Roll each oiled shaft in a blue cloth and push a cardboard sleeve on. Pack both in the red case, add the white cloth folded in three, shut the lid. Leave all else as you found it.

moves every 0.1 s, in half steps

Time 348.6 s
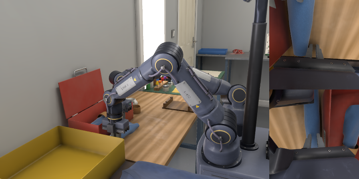C516 R474628530500600500411500546018e544566566 L471640499500600500589500455011e523537460

R521470518500512500508e513484525
R522468529500520500500
R526470536500526500506 L503498501
R531466542500530500500
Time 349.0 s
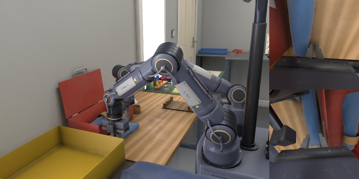C516 R478622536500600500418500557032e548561572 L471640499500600500589500455011e523537460

R532464549500534500507
R530466550498536501500
R529470550500534500504
R527478551500534500500
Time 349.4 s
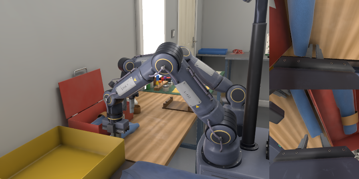C516 R483616544499600499433500574043e555554580 L471640499500600500589500455011e523537460

R521484550499532498505
R517492554499532498500
R514496558500534500504
R514498561500534500500
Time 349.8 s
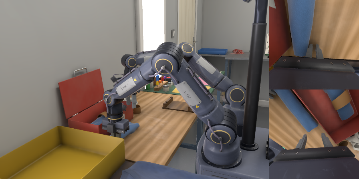C516 R487613555500600500452501588052e560550586 L471640499500600500589500455011e523537460

R514498558500532500505
R513498559500532500500
R513500559500534500505
R514500561500534500500e517498527
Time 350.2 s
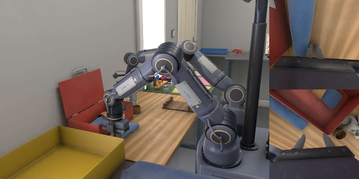C516 R490613569500600499478501598062e565548591 L471640499500600500589500455011e523537460

R514500561500534500504e517500527
R514498561500534500500
R514498556500534500505
R514498556500534500500
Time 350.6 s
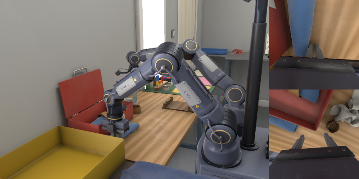C516 R492613582500600499503501600071e569548596 L471640499500600500589500455011e523537460

R513500559500532500500
R511504555500530500500
R506510551502528499503
R503516544502524499500
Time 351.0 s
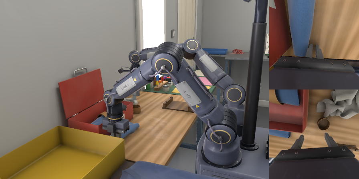C516 R494614594500600499526500597074e571548599 L471640499500600500589500455011e523537460

R501520536500520500500
R501526536500518500500
R498526535500518500500
R497524529501516502500
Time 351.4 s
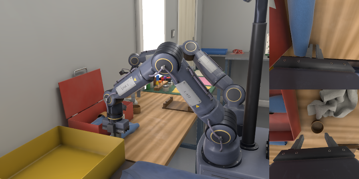C516 R493619601501600499539500592074e570550601 L471640499500600500589500455011e523537460

R499520523501512502500
R500514518500508500500
R499508512500506500500
R500504504
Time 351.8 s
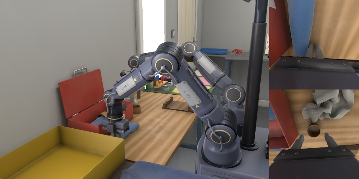C516 R492623605500600500545500589074e570552602 L471640499500600500589500455011e523537460

hold
hold
hold
R502500499 L502496499
R502502499 L503492501500500500503
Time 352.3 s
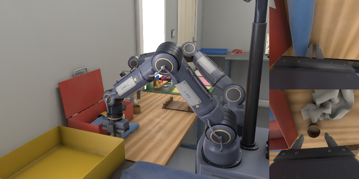C516 R492623606500600500546500589074e570552602 L471639499500600500589500455011e523536460

R503508501 L503484501
R503512501 L504476500
R502516499 L504472500
R502518499 L504470503500500500504
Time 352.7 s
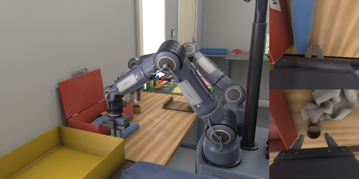C516 R492626606500600500546500589074e569553603 L472635499500600500589500455014e525535459

R502520499 L504472507501500502500
R502520499 L504472512502500504507
R502520499 L507478517502500504500
R503518501 L507484526503500505509
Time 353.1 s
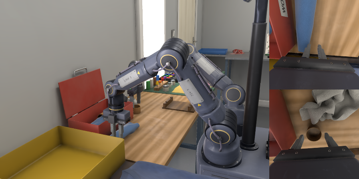C516 R492631605500600500546500589074e569554603 L472630502498600501589502455031e528533459

R503518501 L508492537504500507500
R502518499e496514509 L508496541505500509510
R502518499 L508496545506500511500
R502514499 L509496547506500511509
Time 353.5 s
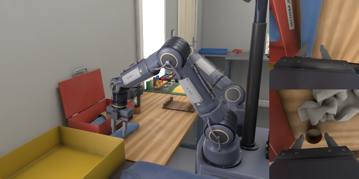C516 R492635606500600500546500589074e568556605 L473629511491599504589510455051e529533461

R502508499 L509496547506500511500
R502506499 L508498541505500509509
L508498541505500509500
L508498541505500509504
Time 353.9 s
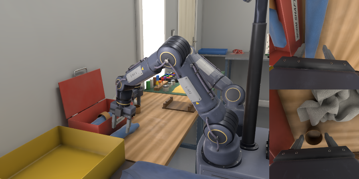C516 R492636605500600500546500589074e568556605 L475629520484598507588517456066e529532464

L508502537504500507500
L507506526503500505500
L506508520
L505508513
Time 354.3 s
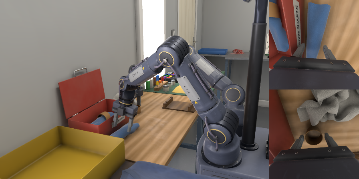C516 R492636606500600500546500589074e568556605 L476630526481598509587521456066e529532467

L502506508
L502504504
hold
hold
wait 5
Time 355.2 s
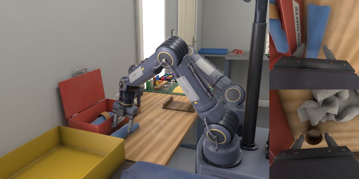C516 R492636606500600500546500589074e568556605 L476631527481598509587521456066e528533468

L501504497
L499510498
L500516500
L500518500
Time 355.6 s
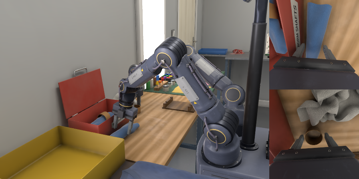C516 R492636606500600500546500589074e568556605 L475634527481598509587521456066e527533469

L500520500
L498520501
L500516500
L502510499
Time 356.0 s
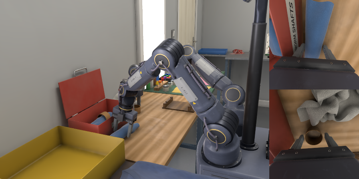C516 R492636606500600500546500589074e568556605 L475638527482598509587520456066e525535471

L502504499
hold
hold
L502498499500500500497
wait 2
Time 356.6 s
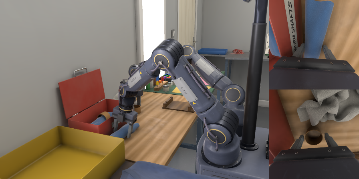C516 R492636606500600500546500589074e568556605 L475638527482598509587520456066e525535471

L502500499
L504500498501500502490
hold
L504500498500500500493
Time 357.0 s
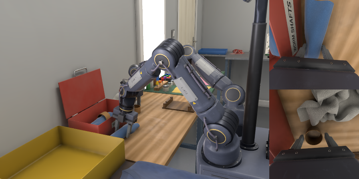C516 R492636606500600500546500589074e568556605 L475638527481598509587521456053e525535471

L504502498500500500495
L504502498500500500496
L505502497
L505502497499500498495
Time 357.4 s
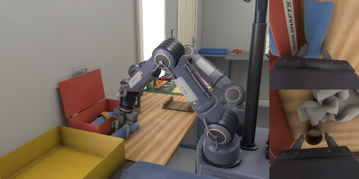C516 R492636606500600500546500589074e568556605 L475639527480598510587522456044e525535471

L505502497499500498495
L502502499
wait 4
L502502499500500500490
L502502499500500500490
L502500499500500500490
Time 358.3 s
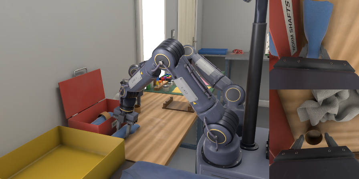C516 R492636606500600500546500589074e568556605 L476639526481598509587521456040e525535471

hold
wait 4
R502498499500500500497
hold
hold
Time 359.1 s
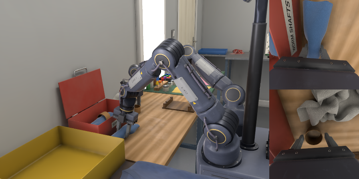C516 R492636606500600500546500589074e568556605 L476639526481598509587521456039e525535471

hold
R502498499500500500497
hold
R502498499500500500497
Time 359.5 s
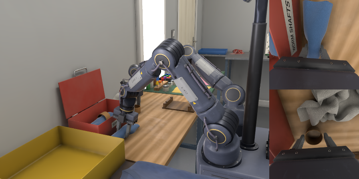C516 R492636605500600500546500589068e568556605 L476639526481598509587521456039e525535471

hold
R502500499500500500497
hold
R502498499500500500497
